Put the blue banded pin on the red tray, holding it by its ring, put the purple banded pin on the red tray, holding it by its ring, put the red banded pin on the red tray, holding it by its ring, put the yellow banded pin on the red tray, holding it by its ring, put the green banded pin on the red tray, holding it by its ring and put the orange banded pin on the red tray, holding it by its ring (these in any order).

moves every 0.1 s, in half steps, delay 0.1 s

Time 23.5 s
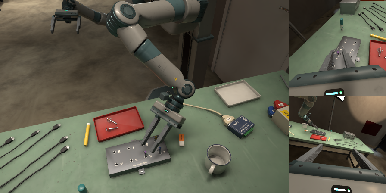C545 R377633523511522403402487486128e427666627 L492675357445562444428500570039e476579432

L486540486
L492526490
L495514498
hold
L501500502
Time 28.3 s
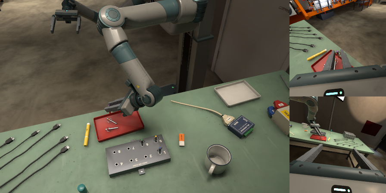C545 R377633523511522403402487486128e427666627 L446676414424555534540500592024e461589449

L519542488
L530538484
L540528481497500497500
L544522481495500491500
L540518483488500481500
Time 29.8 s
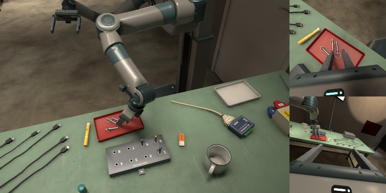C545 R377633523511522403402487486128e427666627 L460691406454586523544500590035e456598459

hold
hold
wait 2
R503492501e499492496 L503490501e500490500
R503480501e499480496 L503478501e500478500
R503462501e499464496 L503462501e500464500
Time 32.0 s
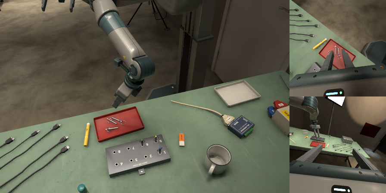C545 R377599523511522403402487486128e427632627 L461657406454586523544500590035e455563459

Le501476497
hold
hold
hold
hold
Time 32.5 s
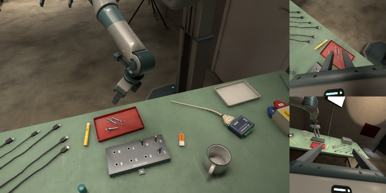C545 R377596523511522403402487486128e428629627 L461653406454586523544500590035e456560459

hold
L504496499498494501504
L506498493498488501500
L510498488498478501500
L516498481500468500500
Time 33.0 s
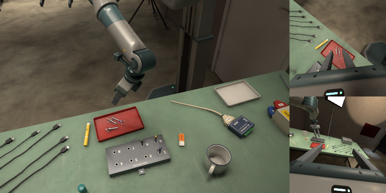C545 R377595523511522403402487486128e428629627 L461653405453586520539501592039e456560459

L520498475500460500500
L522498474501456502500
L524496472499454503500
L524496472499452503500
L524496472498452501500
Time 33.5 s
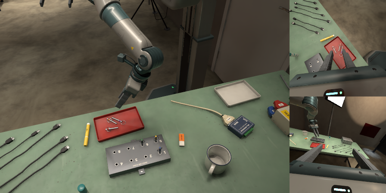C545 R377595523511522403402487486128e428629627 L465653400448585505511501599039e456558458

L524498472498452501500e497484508
L524498472498452501500e500484504
L525498471498452501500
R503498501 L525498471499452503500
L525498471498452501500
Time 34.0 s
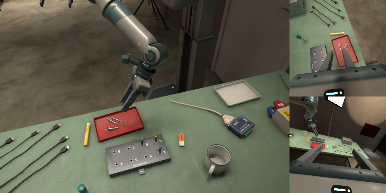C545 R377595523511522403402487486128e428629627 L470653394449585487477502597039e456554459

L525498471498452501500
L524498474500452500500
L524498474499452503500e496484512
L526498473499450503500
L525498471499450503500
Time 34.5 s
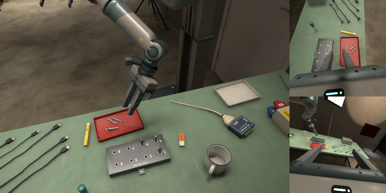C545 R377595523511522403402487486128e428629627 L474653388456584470446502584039e455552461

L526498473500452500500
L526498473500452500500
L526496473498452501500e496482517
L526498473498452501500
L526498473498452501500
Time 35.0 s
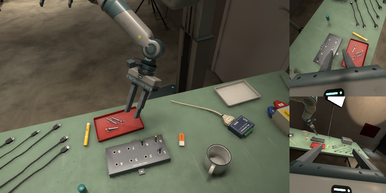C545 R377595523511522403402487486128e428629627 L479653383468584456421501561039e454549464

L528498472498452501500
L528498472498452501500e493494520
L529498474498452501500e491504523
L527498475498452501500e491504523
L525498476498454501500e494506517
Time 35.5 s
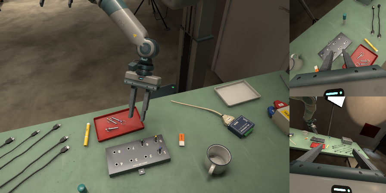C545 R377595523511522403402487486128e428629627 L484653377483583447405501532039e453548467

L523496476498456501500e495506515
L521498481500464500500e498502507
L516498485500474500500e498498505
Le500496500
hold
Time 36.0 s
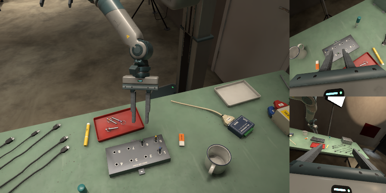C545 R377595523511522403402487486128e428629627 L488653373496583445400501509039e453548469

hold
hold
hold
Le494528513
Le486558531
Le480590548
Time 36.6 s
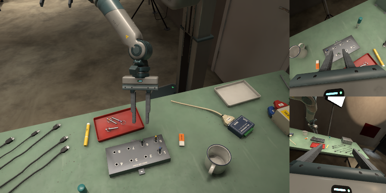C545 R377595523511522403402487486128e428629627 L488653373496583445400501508039e452551470

Re498496494 L503498501e481600552
Le486606552
Le493614550
Le501620547
Le507620542
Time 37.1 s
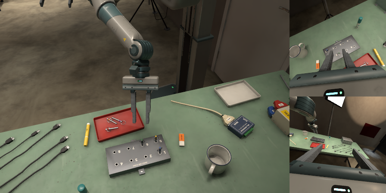C545 R377595523511522403402487486128e428629627 L488653373496583445400501508039e449572480

Le514620537
Le521620533
Le528622530
Le535622525
L502500499499500503500e541620519
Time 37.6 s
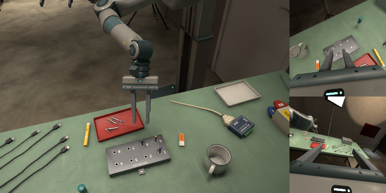C545 R377595523511522403402487486128e428629627 L488653373497583445400501508039e453596487

Le548618514
Le555616509
Le561612503
Le568610498
Le574606491
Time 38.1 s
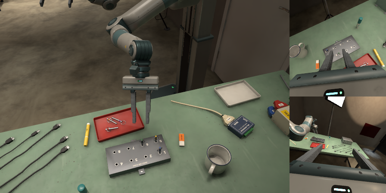C545 R377595523511522403402487486128e428629627 L488653373496583444400501508039e464619488

Le580602485
Le584596479
Le590590472
Le595584468
Le597578463
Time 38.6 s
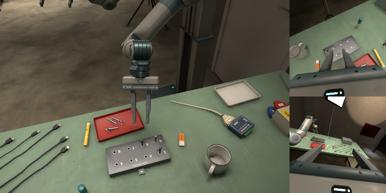C545 R377595523511522403402487486128e428629627 L488653373496583444400501508039e481638484

Le600572458
L503498501e580552463
L503498501e550530475
hold
hold
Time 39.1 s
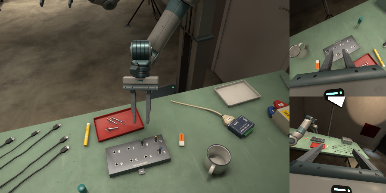C545 R377595523511522403402487486128e428629627 L488653373496583444400500508039e496648478

L502498499500500500500
hold
hold
L503506501496500500500
L503514501490500502500
L503534501481500501500
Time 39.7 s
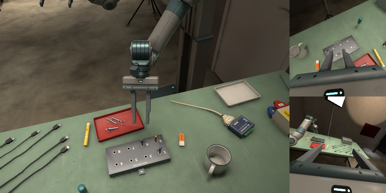C545 R377595523511522403402487486128e428629627 L488654373496583444400501508039e497649479

L503548501471500502500
L501562502465500503500
L503568501459500505500
L502570499461502504500
L502570495465502505500e587542572
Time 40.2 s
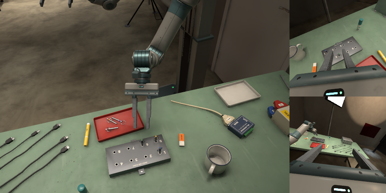C545 R377595523511522403402487486128e428629627 L488664373495569428400501507039e508658497

L500564489474502504500e584536536
L501560480e567526509
L500552477e542514493
L499546475496500501500
L499536481
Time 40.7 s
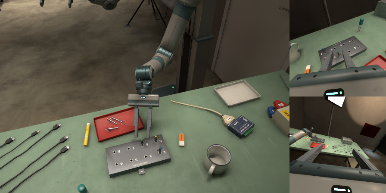C545 R377595523511522403402487486128e428629627 L488677370494558419400501508039e521663501

L499524487
L502512493
hold
hold
L502498499500500500475
